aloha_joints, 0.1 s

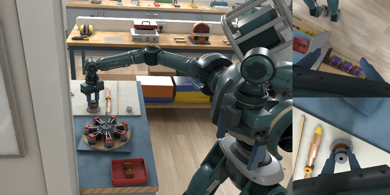R joints 90 61 -102 56 -83 80 -119, 507 -542 45, -1 0 -100, 91 40 -1, 33. L joints -7 125 42 114 -44 100 -136, 307 281 351, 0 0 -100, 0 100 0, 110. Torso joints 412. Base. Camera 698 673 743, -33 -82 -47, -94 34 6
[-0.127, 2.175, 0.739, 1.998, -0.775, 1.753, -2.365, 1.00, 1.575, 1.072, -1.788, 0.984, -1.454, 1.399, -2.085, 0.30, 0.412, 0.000, 0.000, 0.000]

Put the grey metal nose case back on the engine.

[-0.125, 2.172, 0.738, 2.000, -0.776, 1.755, -2.365, 1.00, 1.610, 1.084, -1.781, 1.008, -1.466, 1.438, -2.071, 0.00, 0.412, 0.000, 0.000, 0.000]
